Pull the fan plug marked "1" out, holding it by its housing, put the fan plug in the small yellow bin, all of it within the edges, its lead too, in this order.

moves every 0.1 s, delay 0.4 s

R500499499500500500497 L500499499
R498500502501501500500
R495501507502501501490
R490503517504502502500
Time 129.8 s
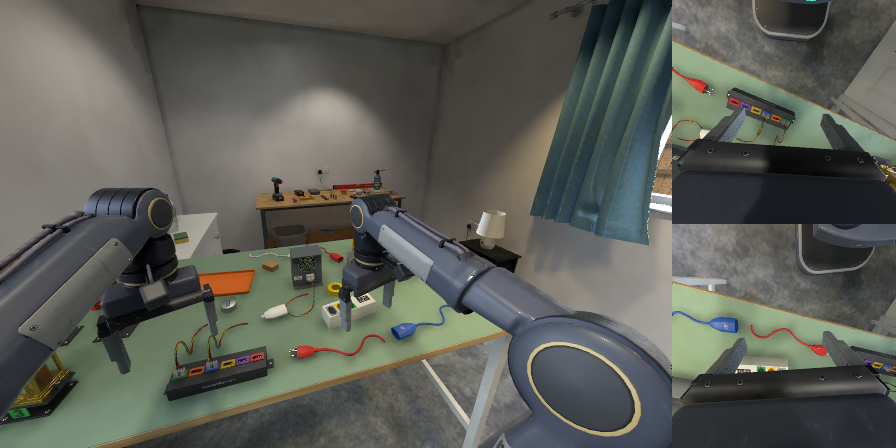C519 R518591355500600500420500440110e555546288 L434582324500600500420500440110e435551251

R485505528507504503490
R480508537509505504500
R477509542510506505490
R474509547511507506500
R474508547512507506490
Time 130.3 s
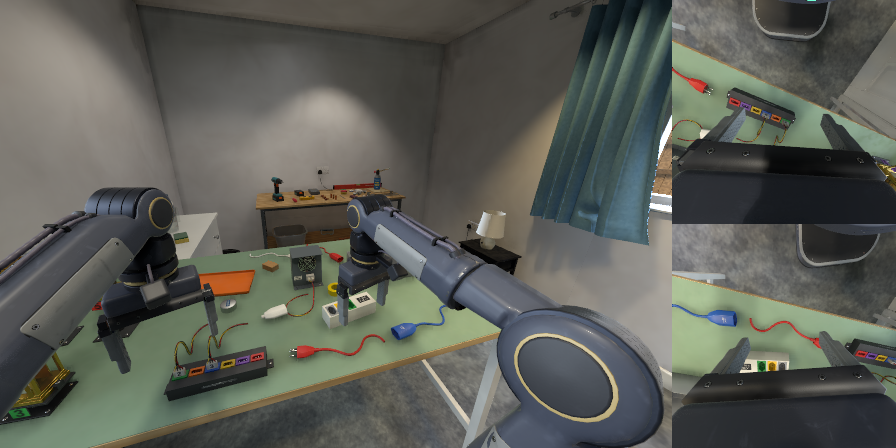C519 R515592361498600504418500442093e554546290 L434581325500600500420500440110e435551252

R474508546512507505500
R475508546512506505491
R474508547512506506500
R474508548512507506490
R474508548512507506500
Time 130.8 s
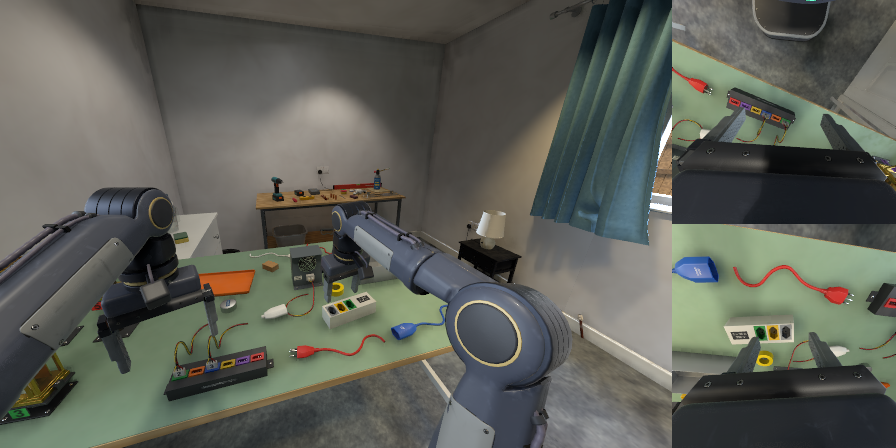C520 R502597384490597522412502453070e546547301 L434581324500600500420500440110e435551251

R474508547512507506492
R476509545512506505500
R477510543511505505500
R481515538508504504500
R488521530505503502500
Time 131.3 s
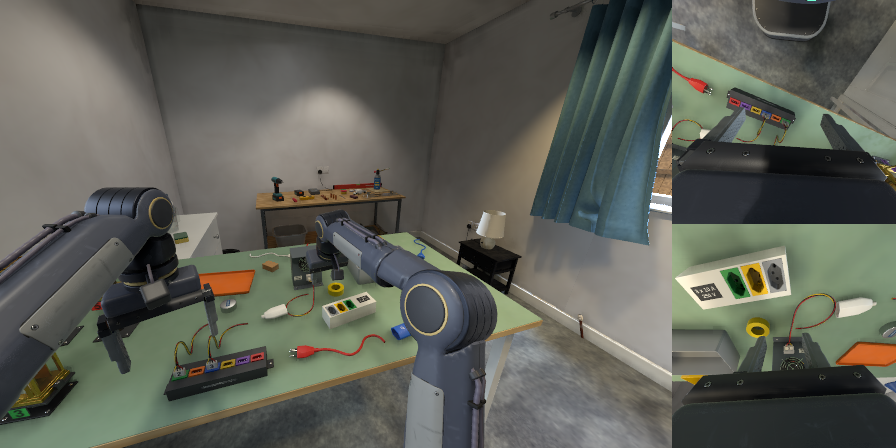C520 R489602409485590542407501464044e537551314 L434581324500600500420500440110e435551251

R493520519
R496516511
R497508505
R499502501
hold
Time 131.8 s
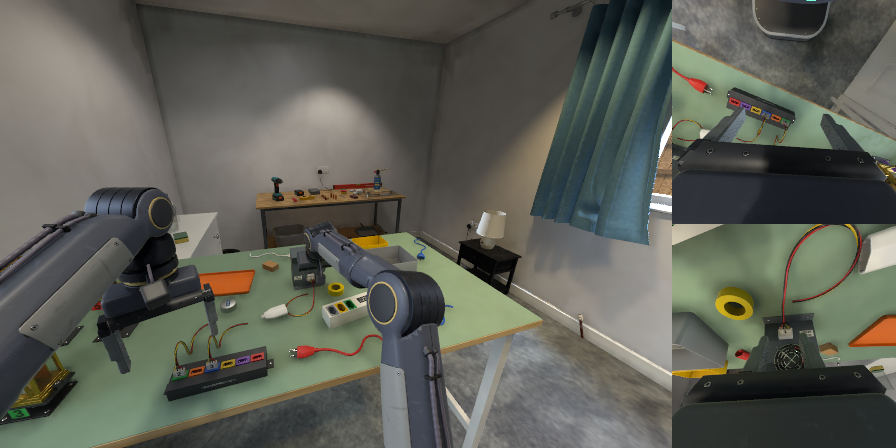C520 R479610428484582554404500471043e527559326 L434581324500600500420500440110e435551251

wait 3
R500498498
R500497498
hold
hold
R500499498
R500499498501500500484
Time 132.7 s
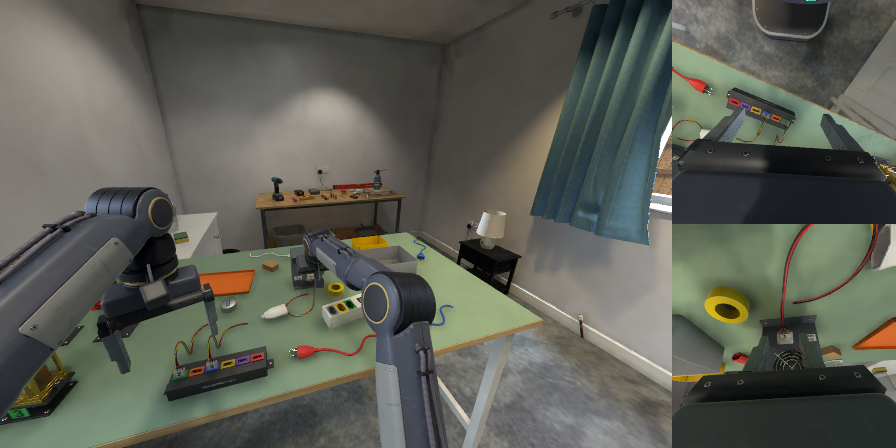C520 R478613430483582555404500471043e525561329 L434581324500600500420500440110e435551251

R499501500
R499504502500500500500
R498508505
R497512507
R497513508
R497512508
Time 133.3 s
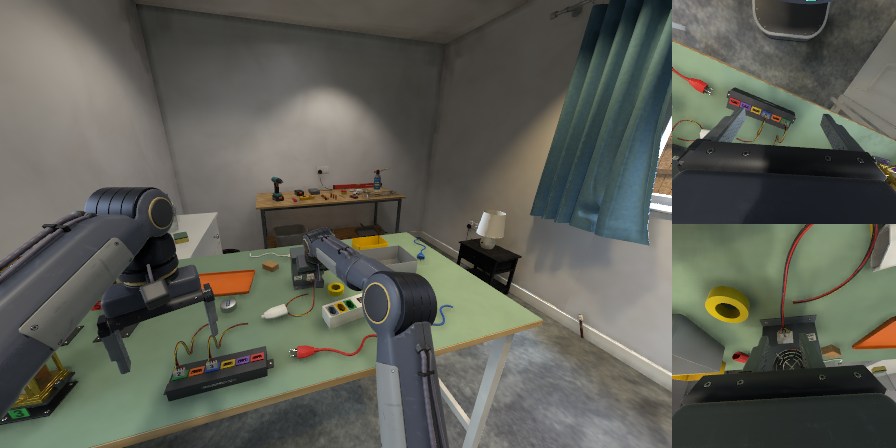C520 R478613430483582555404500471043e525561329 L434581324500600500420500440110e435551251

R497509506
R498506504
R499504502
hold
hold
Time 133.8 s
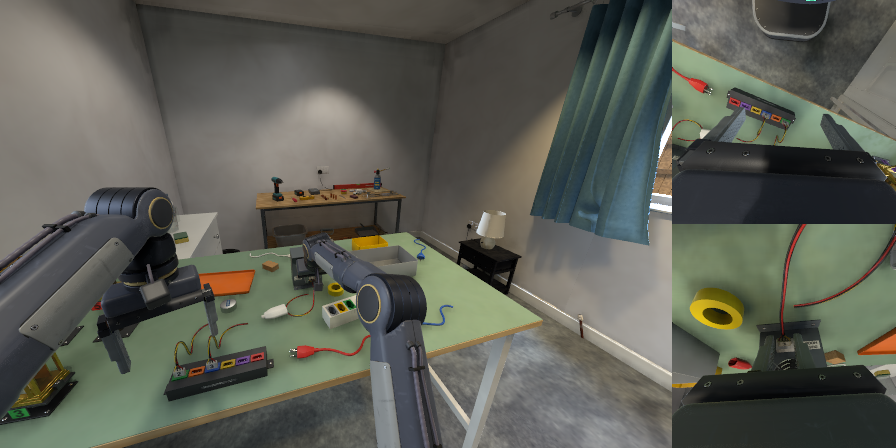C520 R477620434483582555404500471027e523564333 L434581324500600500420500440110e435551251

R500499499500500500473
R500499499
hold
hold
hold
hold
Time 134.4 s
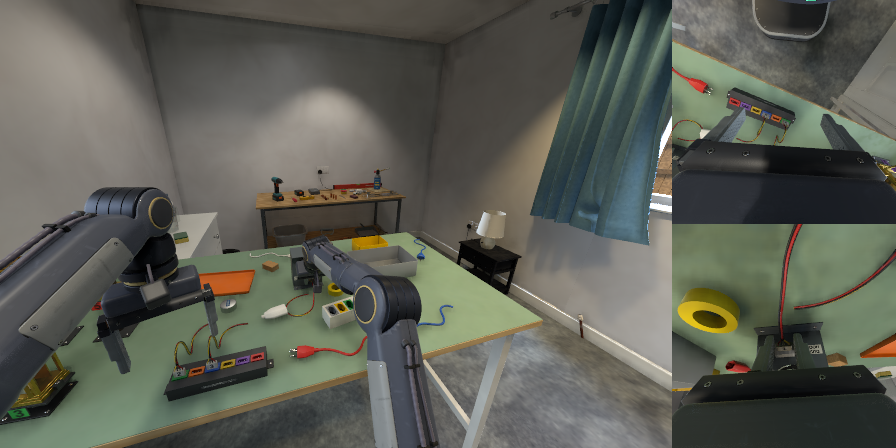C520 R476622436483582555404500471027e522566334 L434581324500600500420500440110e435551251

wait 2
R501498495
R502498490
R503498485
R505498481
R505498479
R504498484
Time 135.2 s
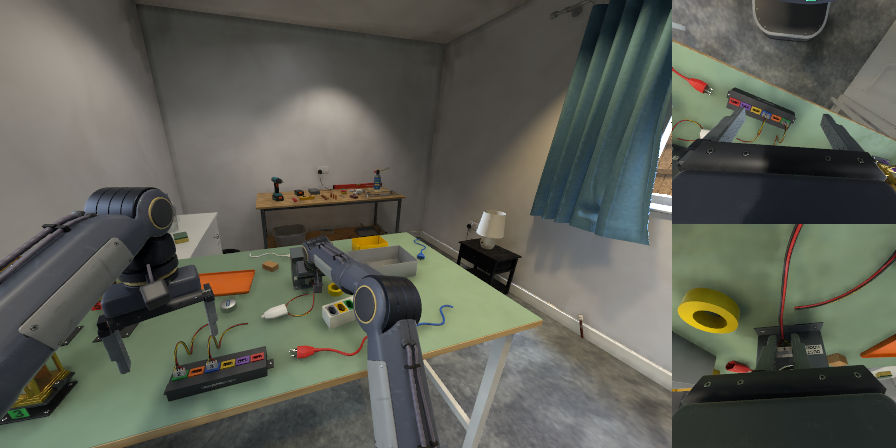C520 R477622436483582555404500471020e522566334 L434581324500600500420500440110e435551251

R501500493
hold
hold
hold
hold
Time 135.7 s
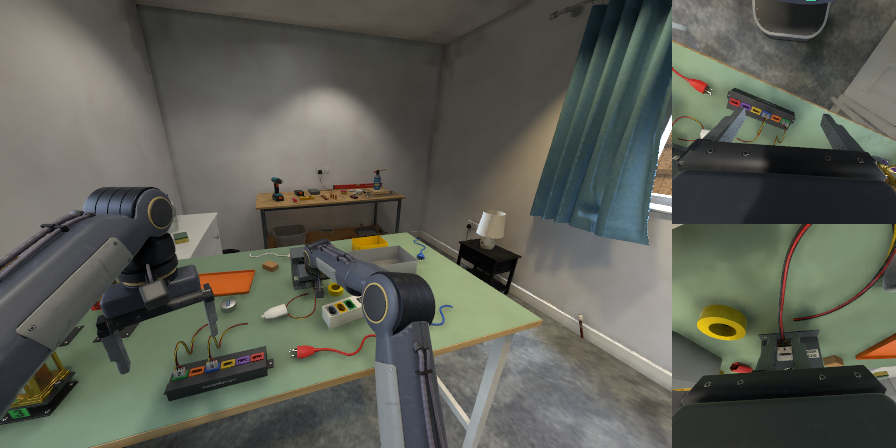C519 R478622430483582555404500471020e525561329 L434581324500600500420500440110e435550251

R500497499 L500497498
R500493499e501495501 L500494498e500494500
R500488499e501490501 L500489498e499489500
R500483499e501484501 L500485499e499484500
R500480498e500482501 L499481499e500481501
R500476499e500479500 L500477499e500479501
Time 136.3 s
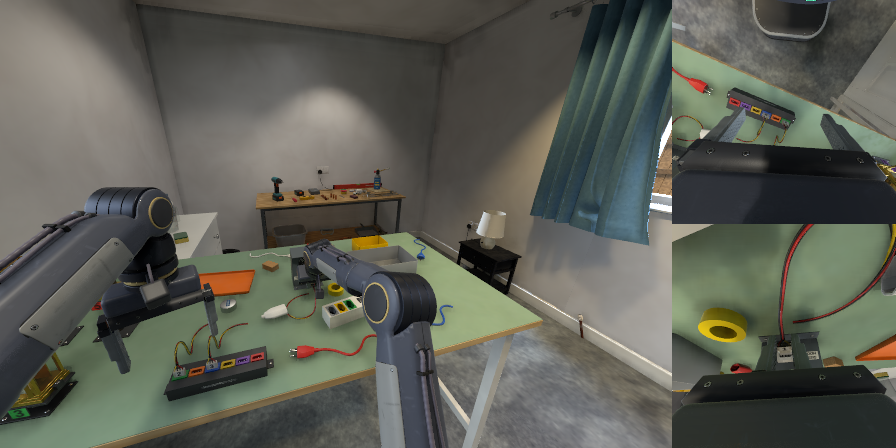C520 R479622429483582555404500471020e526561329 L434581324500600500420500440110e435551251

R500474499e499478500 L500474498e500479502
R499472499e499478500 L500472498e501479503
R499473498e500478500 L500474499e501479503
R500475499e500478500 L500476499e500479502
R500477499e499479501 L499478499e499479501
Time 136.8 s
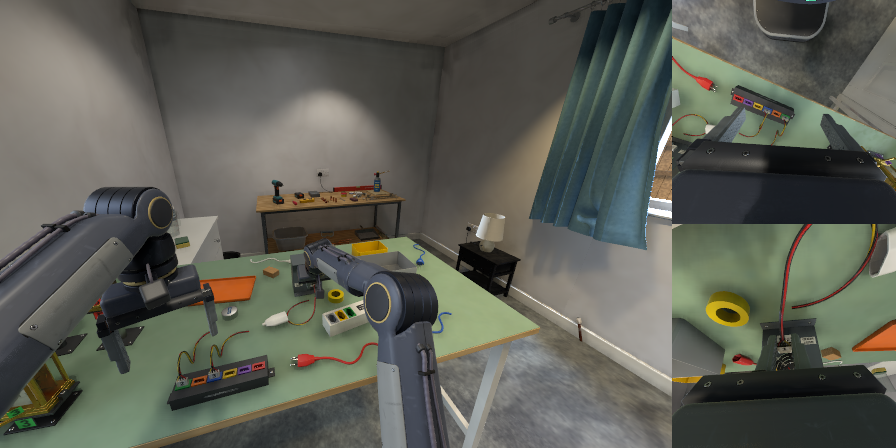C520 R479622429483582555404500471020e526561329 L434581324500600500420500440110e435551251

R500477499e499479501 L499478498e500479500
R500476498e499479500 L500477498e500479501
R500477499e500479500 L500478498e500479501
R500479499e499480501 L500480499e499479500
R500479499e499479501 L500479499e500479501
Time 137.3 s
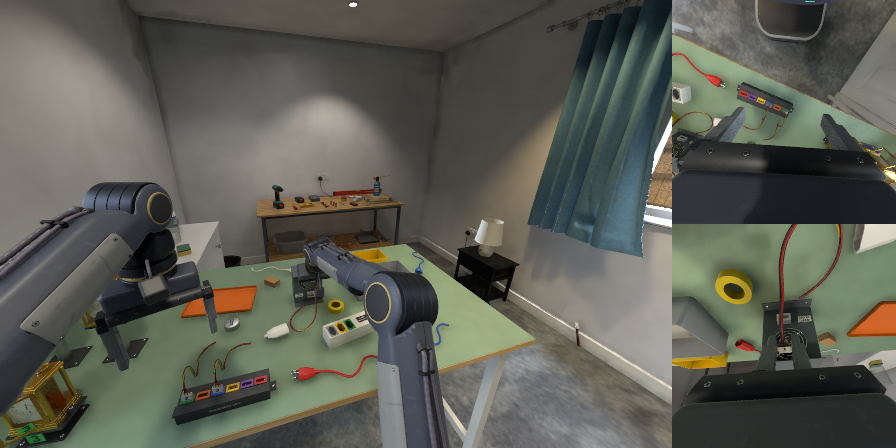C520 R479620429483582555404500471020e526561329 L434580324500600500420500440110e436551252

R500476498e500478500 L500476498e500479501
R500476498e500479501 L500477498e500479501
R500477499e499479501 L500478498e500479501
R500477499e499479501 L500478499e500479501
R499477499e499478501 L500478499e499478501
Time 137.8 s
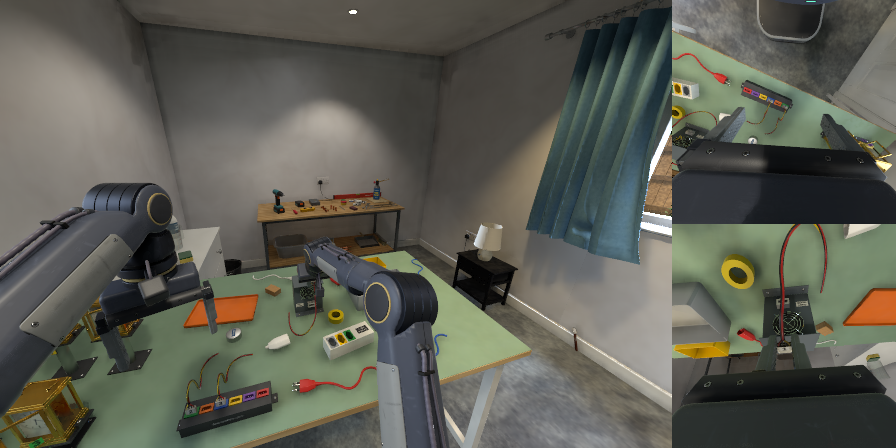C520 R479621429483582555404500471020e526561329 L434580324500600500420500440110e436551252

R500477498e500479501 L500478498e499478501
R500477498e499479501 L499477498e500478501
R500476498e499478500 L500476498e500478501
R499477499e499479501 L500477498e500479501
R499477499e499479501 L500478498e500479501
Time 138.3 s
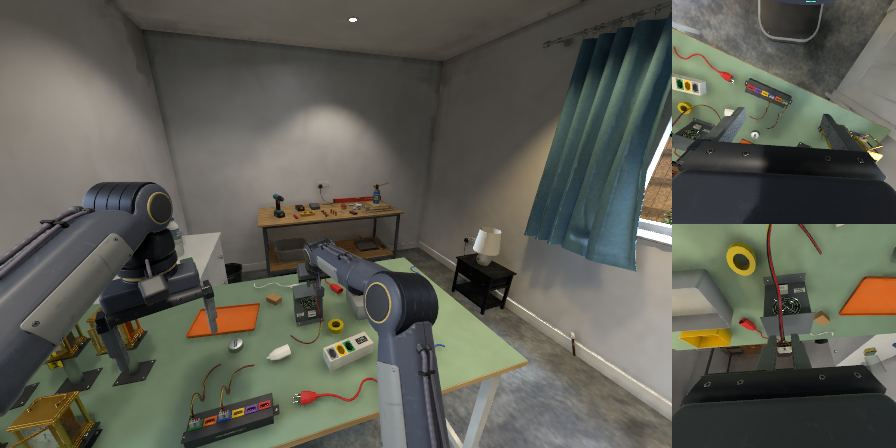C520 R479620429483582555404500471020e526561329 L434580324500600500420500440110e436551252

R500478499e500479501 L500479498e500479501
R500477498e500479501 L500478498e500479501
R500477498e500479501 L499478499e500479501
R500477498e499479500 L500477499e500479502
R500477499e499479501 L500477498e500479501
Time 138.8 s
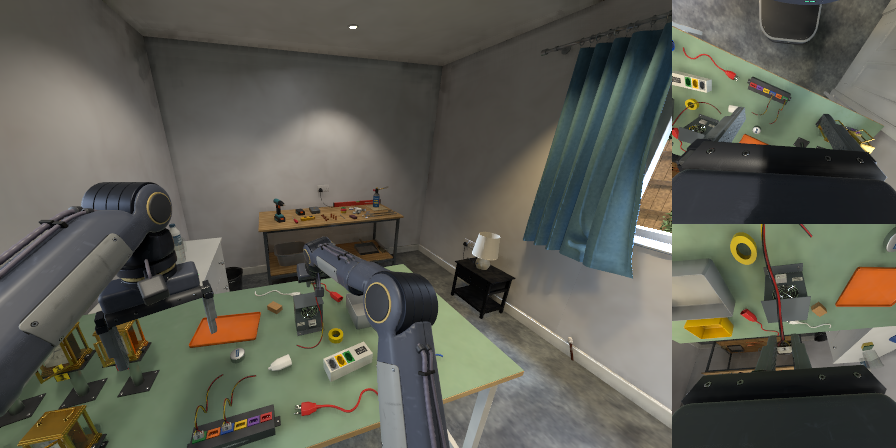C520 R479620429483582555404500471020e526561329 L434580324500600500420500440110e436551251

R500477499e499480501 L500479498e499479501
R500479499e499479501 L499480498e499478499
R500483498e499479501 L499484498e498477498
R499489498e499486501 L500489498e499484499
R500493498e499494501 L500493498e500493500
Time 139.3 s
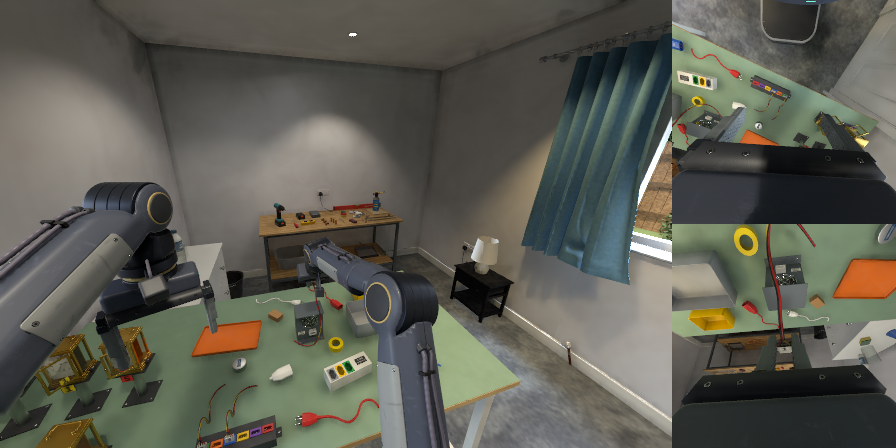C520 R479620429483582555404500471020e526561329 L434580324500600500420500440110e436551251

hold
hold
hold
hold
hold
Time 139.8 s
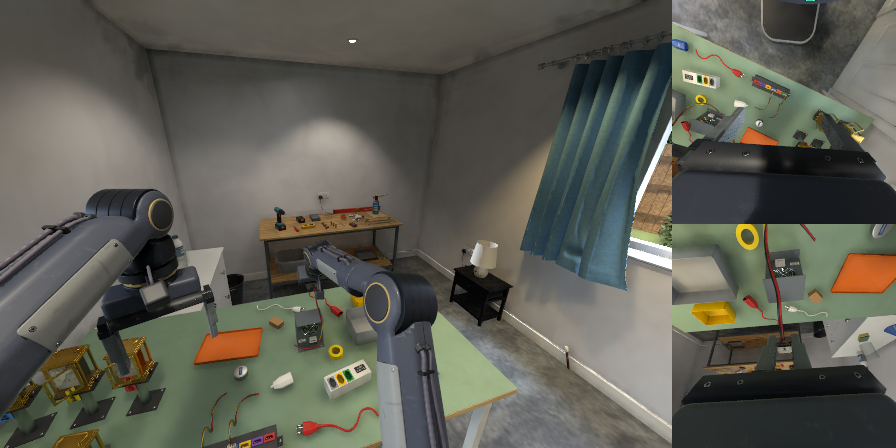C520 R479622429483582555404500471020e526561329 L434582324500600500420500440110e435550251

hold
hold
hold
R503499500500496500500
R507498501500492500500
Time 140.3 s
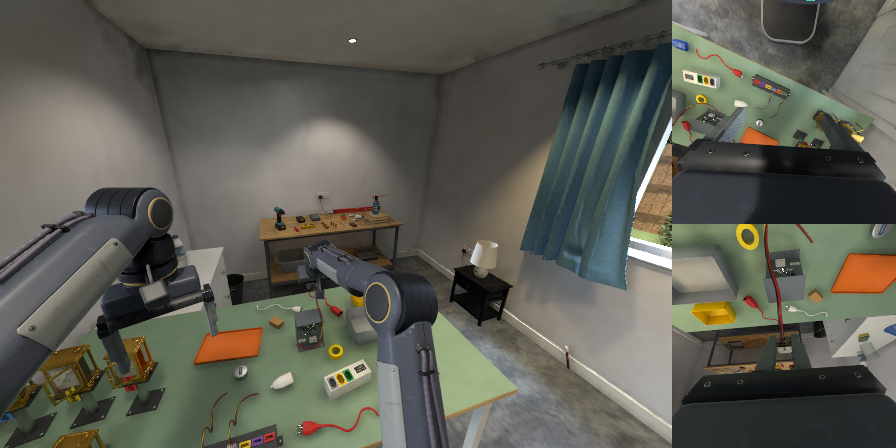C520 R479622429483582555404500471020e526561329 L434581324500600500420500440110e435550251

R513498502501487500500
R516498503501483500500
R518498503500480500500
R518498503500480500500
R518498503500480500500
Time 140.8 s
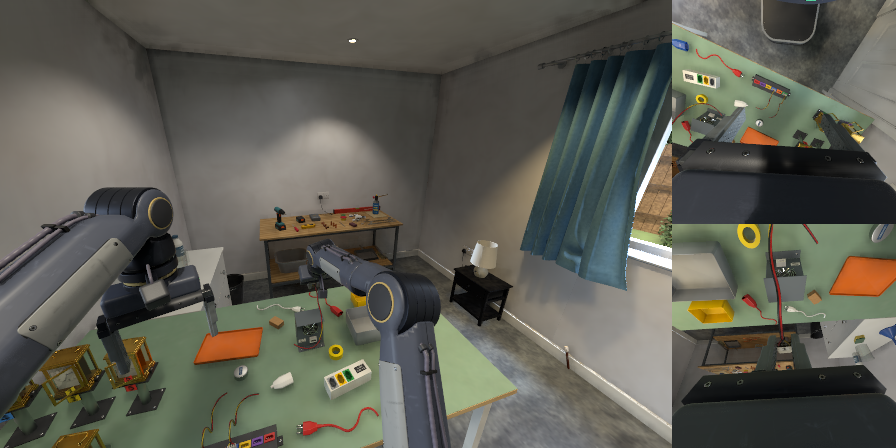C520 R480622430481582554406500466020e528561330 L434581324500600500420500440110e436550251

R518498503500481500500
R518498503500480500500
R518498503500480500500
R519499502500480500500
R518499502500481500500
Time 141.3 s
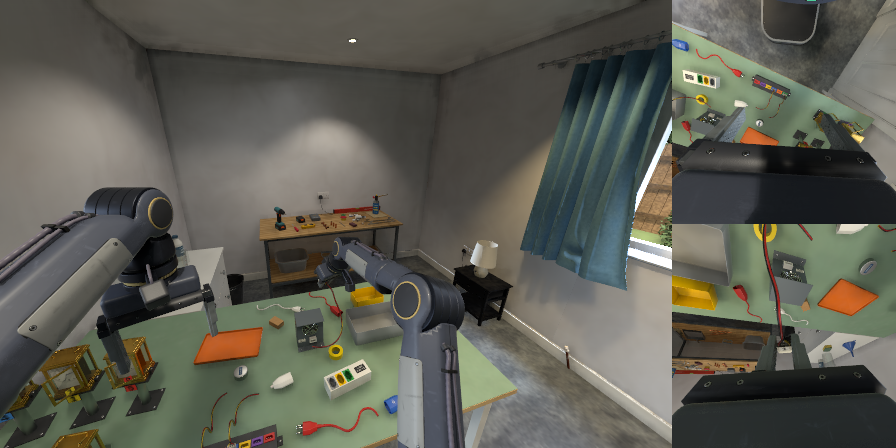C520 R489622432464582545422500437020e539565333 L434581324500600500420500440110e435550251

R514499501500485500500
R510498501500489500500
R505498499
R502499498501498500500
hold
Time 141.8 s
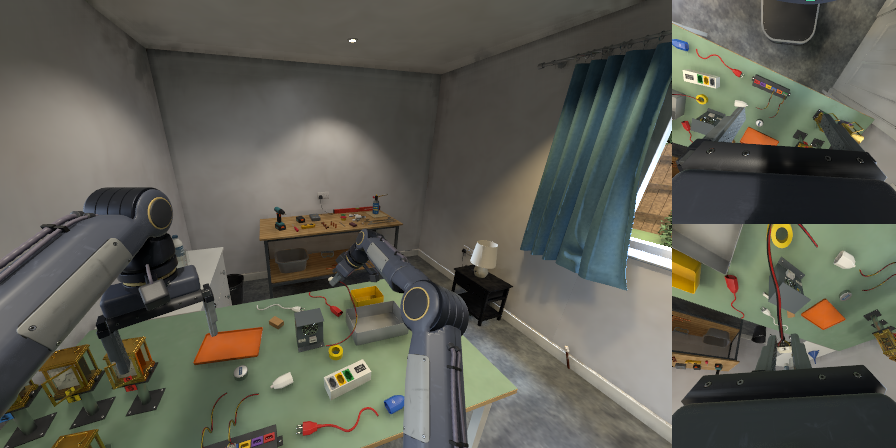C520 R498621434451582529449500414020e545575340 L434581324500600500420500440110e435550250

R499498499500500500500
R499498499
hold
hold
hold
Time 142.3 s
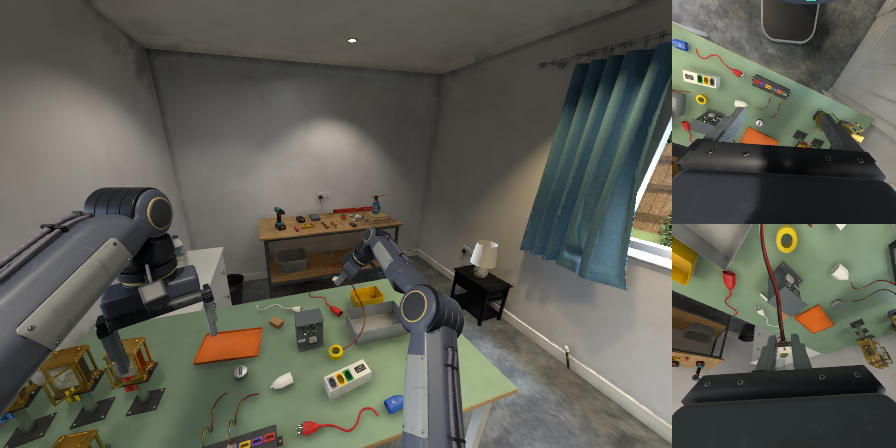C520 R501621435448582525458501409020e546579343 L434581324500600500420500440110e435550250

R500499498
hold
B504495500
B509488500
B516479500
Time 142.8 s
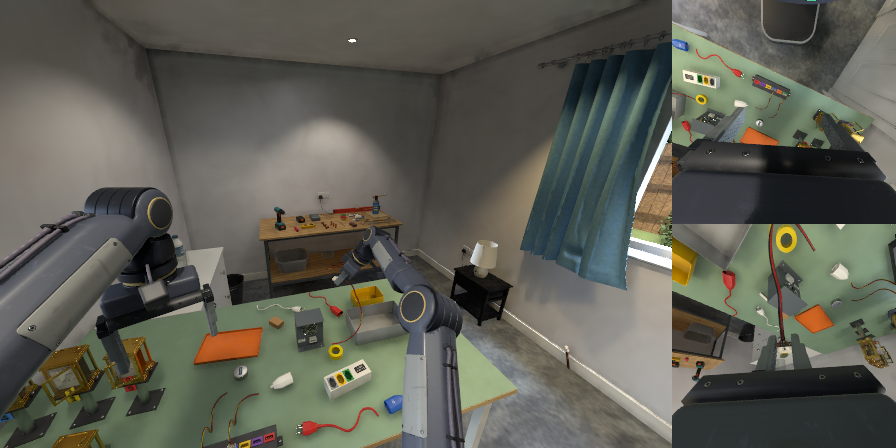C520 R501621435448582524458500409020e545579343 L434581324500600500420500440110e435550250

B521472500
B527464500
B532457499
B536452499
B538449499
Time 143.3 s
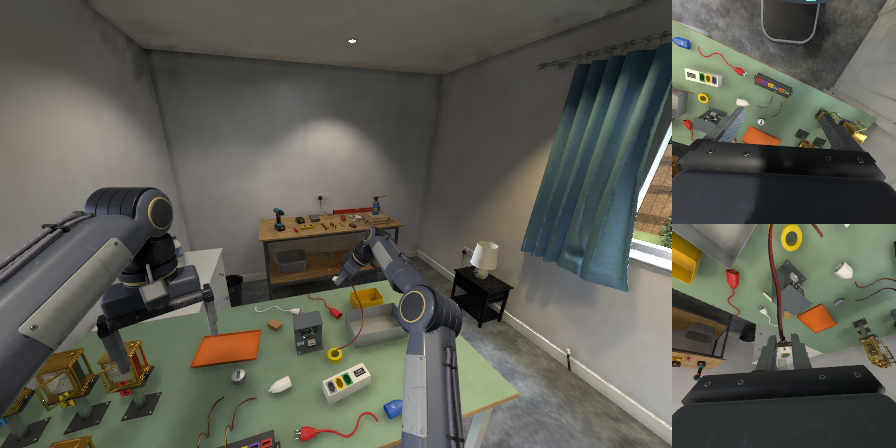C519 R501621435448582524458500409020e546579344 L434581325500600500420500440110e435551252

B542445500
B543443500
B544442500
B542443499
B540446499
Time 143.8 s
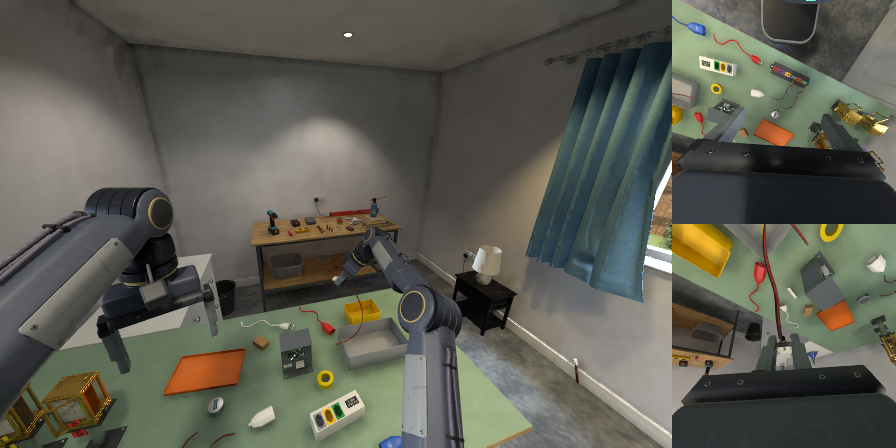C519 R501621435448582524458500409020e545579344 L434581324500600500420500440110e435551251

B537450499
B534455500
B530461500
B525467500
B520474499
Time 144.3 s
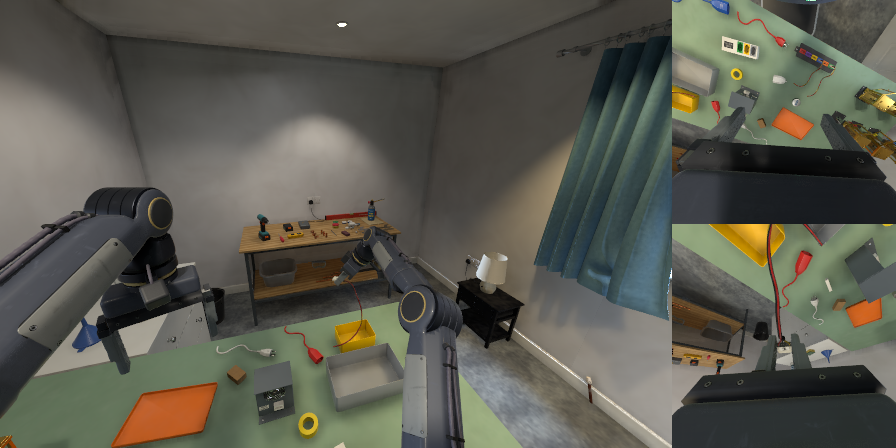C520 R501622435448582524458500409020e545579343 L434582324500600500420500440110e435550250

B514482500
B507491500
hold
hold
hold
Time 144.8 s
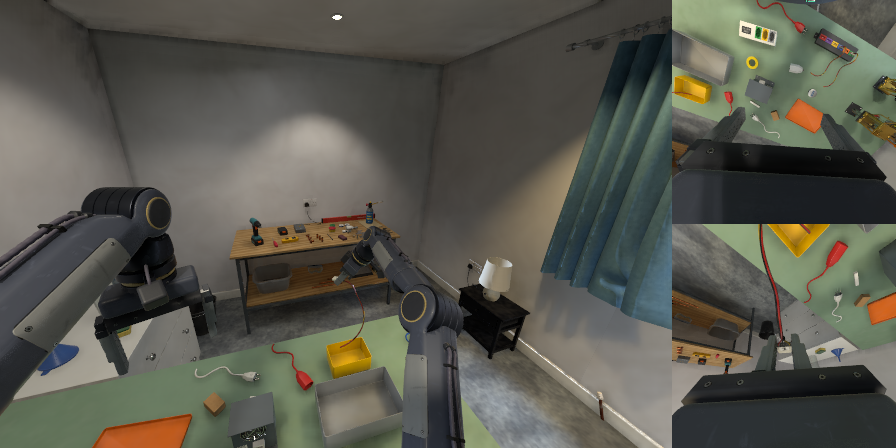C520 R501621434448582524458500409020e545579342 L433581324500600500420500440110e435550249

hold
hold
hold
hold
hold
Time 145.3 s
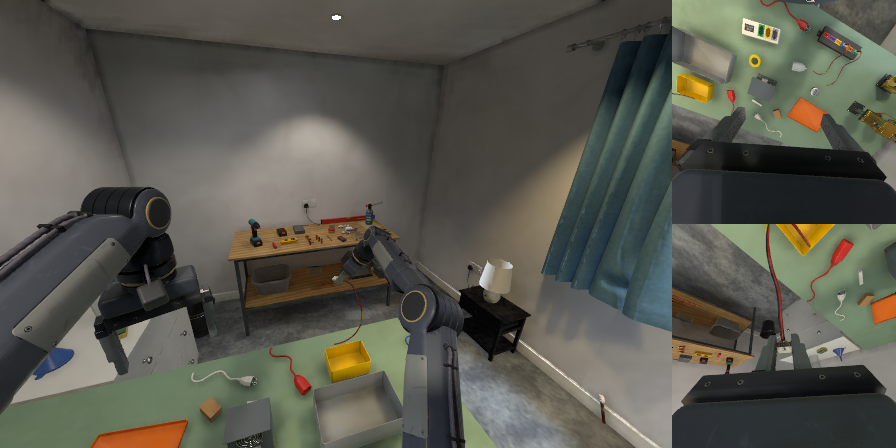C519 R501621435448582524458500409020e546579343 L434581324500600500420500440110e435550251

hold
hold
hold
hold
hold
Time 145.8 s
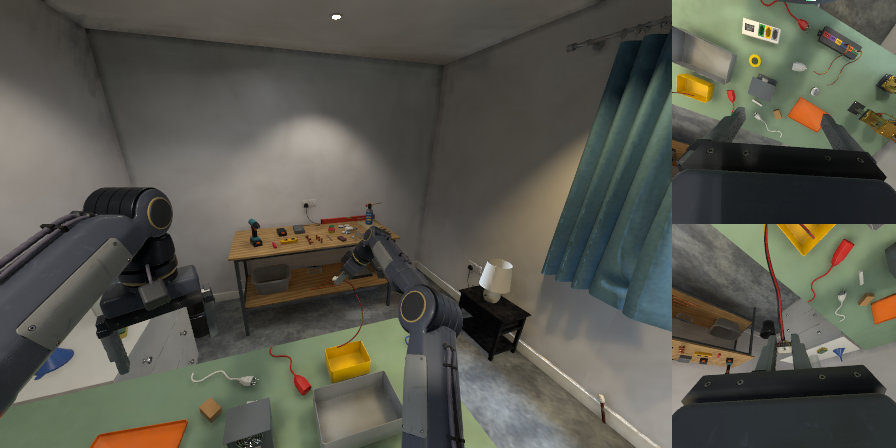C520 R501621435448582524458500409020e545579343 L434581324500600500420500440110e435550250

hold
hold
hold
hold
hold
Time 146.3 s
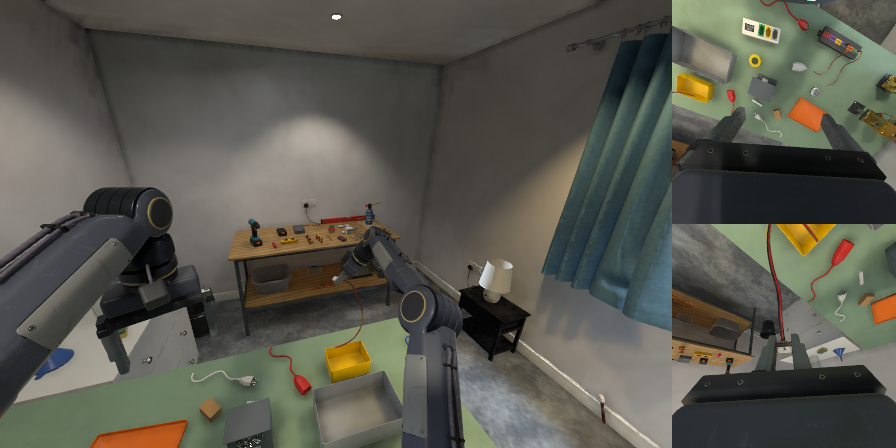C520 R501621435448582524458500409020e545579343 L434581324500600500420500440110e435550250

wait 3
R499505497
R498512495
R497523493
R497530493
R497535494
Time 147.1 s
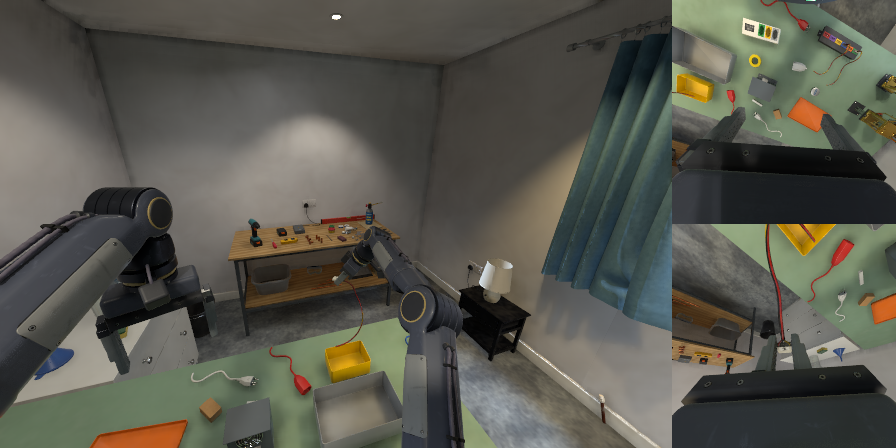C520 R501621435448582524458500409020e545579343 L434581324500600500420500440110e435550250

R496537494
R495536493
R492536491
R488532487500499500500
R485531484
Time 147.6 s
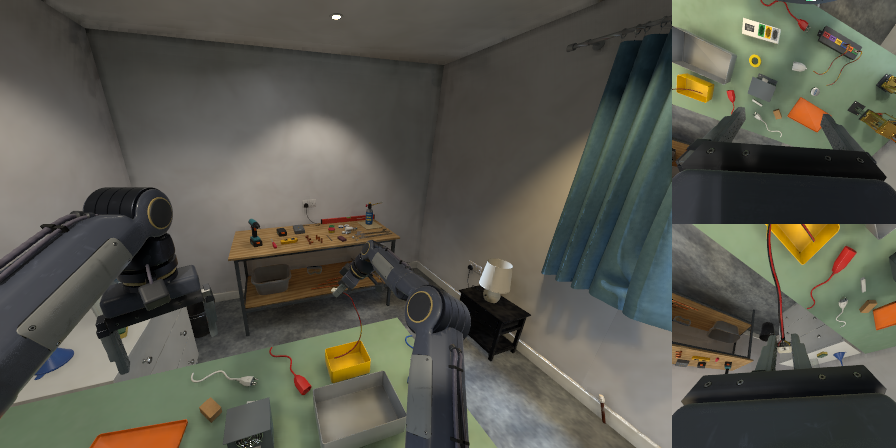C520 R500634433448582524458500409020e549579342 L434581324500600500420500440110e435550251

R483530483500497501500
R483529483501495502500
R486532484502492503500
R491533487502488504500
R498533489502485506500
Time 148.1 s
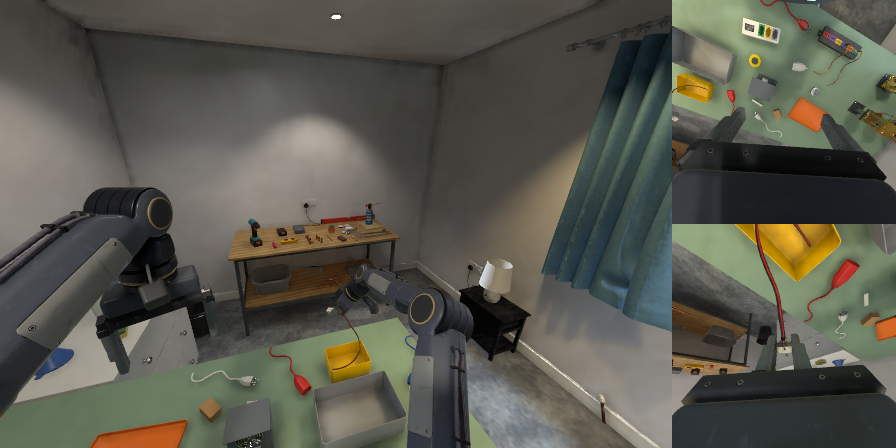C520 R495653428448582524459500409020e550581343 L434581324500600500420500440110e435550250

R504533491501483507500
R511530492501483506500
R514529492501482504500
R517529491501483499500
R517528490500485494500
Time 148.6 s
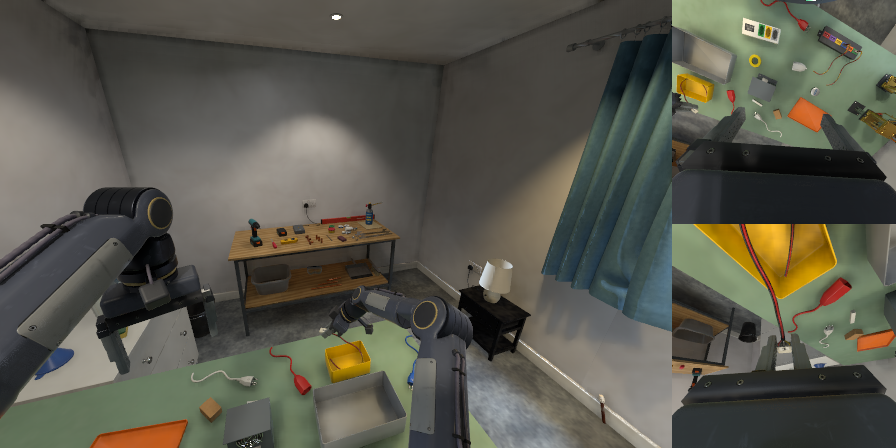C520 R489670421439578516475500403020e555591347 L434581324500600500420500440110e435550251

R514524490500487488500
R509521491501489484500
R505517493503492482500
R503517493503493482500
R502515494503494482500
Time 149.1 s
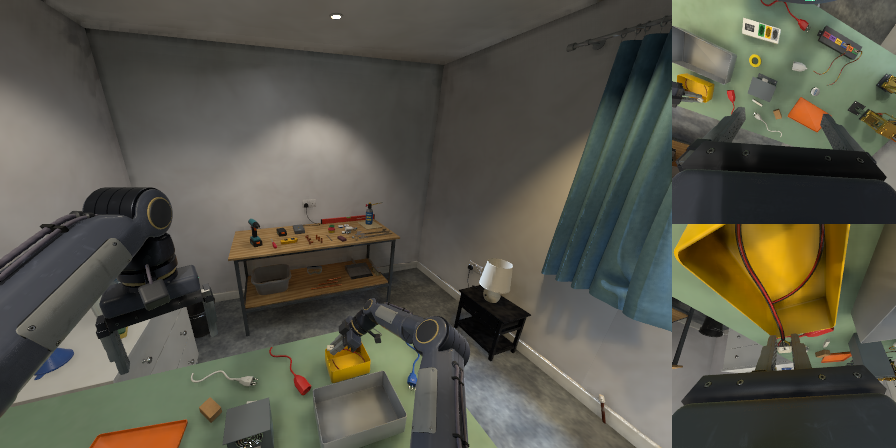C520 R496686417435576497505500400020e558607352 L434581324500600500420500440110e435550250

R501514494503495482500
R500510495503496486500
R500507496503497490500
hold
R500500499
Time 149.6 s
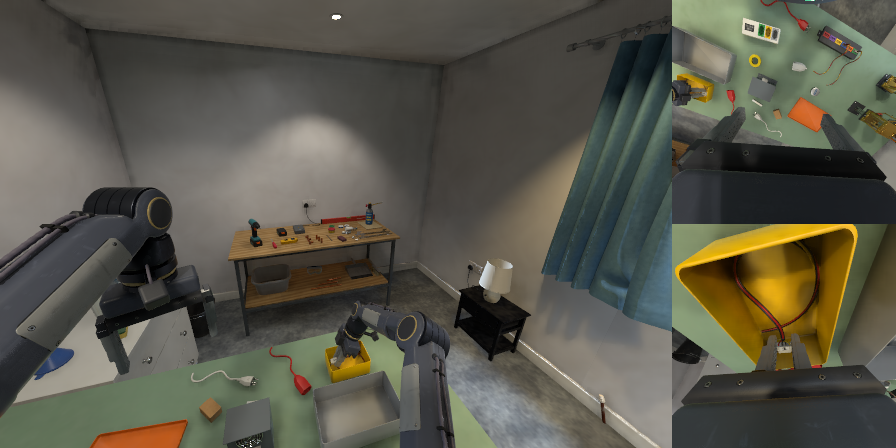C520 R500696414462592492521500402020e548605355 L434581324500600500420500440110e435550250

hold
hold
R499499498500500500513
hold
hold
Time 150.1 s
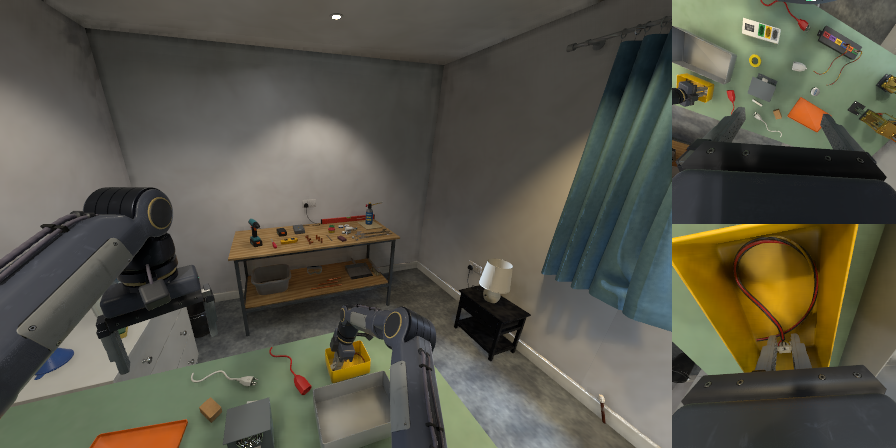C520 R500700413476597494525500403020e541602355 L434581324500600500420500440110e435550250

hold
hold
hold
R500498499
R500493499
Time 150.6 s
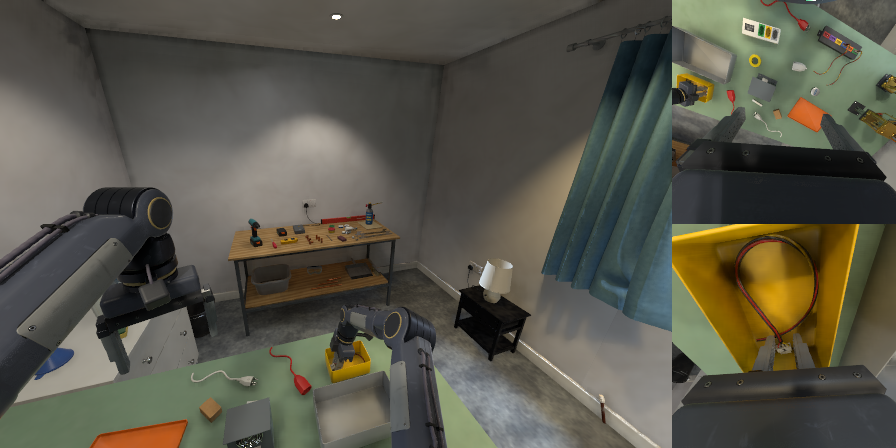C520 R500700413476597494525500403032e541602355 L434581324500600500420500440110e435550250

R500486499
R500474499
R500463499
R499456498
R499454498
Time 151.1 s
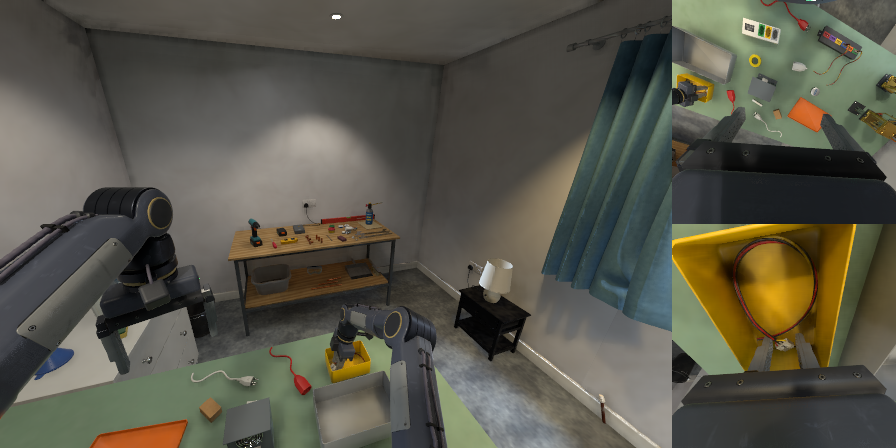C520 R500699413476597494525500403033e541602355 L434581324500600500420500440110e435550250

R499455499
R500458499
R500468499
R500480498
R500490498
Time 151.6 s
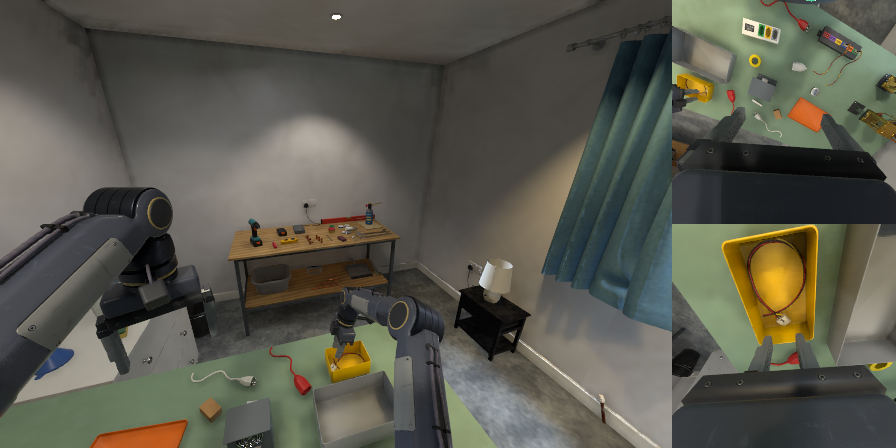C520 R500679413476597494525500403033e542591351 L434581324500600500420500440110e435550250

hold
hold
hold
hold
hold
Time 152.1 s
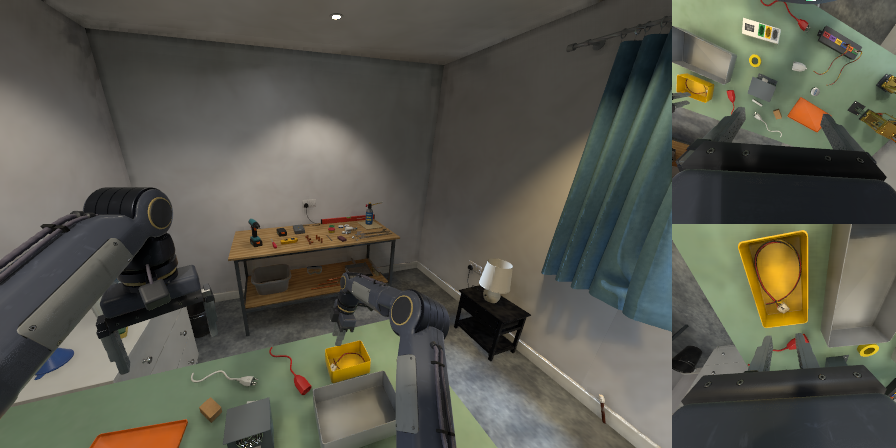C520 R500667413476597494525500403033e542585348 L434581324500600500420500440110e435550251

hold
hold
hold
hold
hold
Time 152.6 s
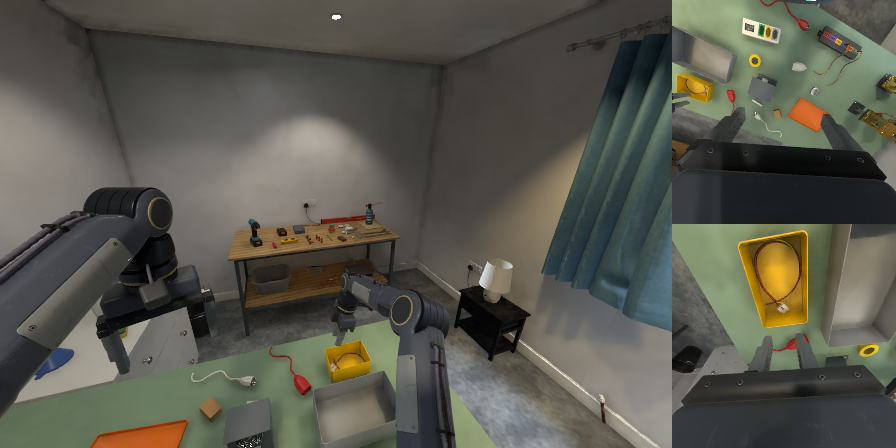C520 R500667413476597494525500403033e542585348 L434581324500600500420500440110e435550250

hold
hold
hold
hold
hold
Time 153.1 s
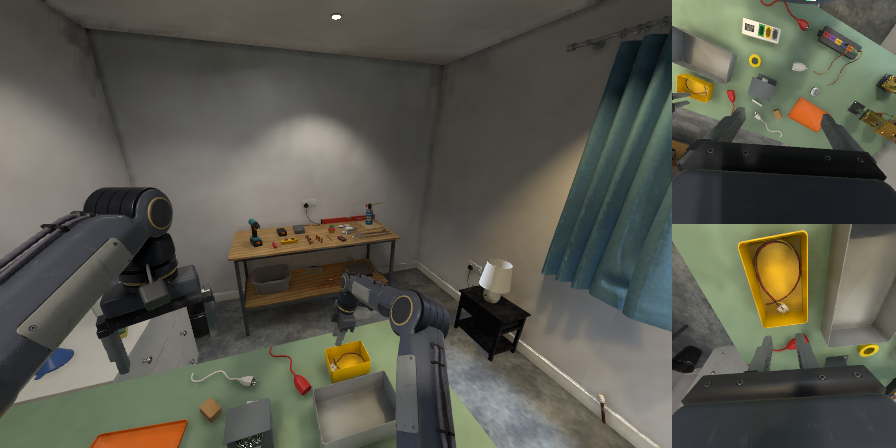C520 R500667413476597494525500403033e542585348 L434581324500600500420500440110e435550250

done
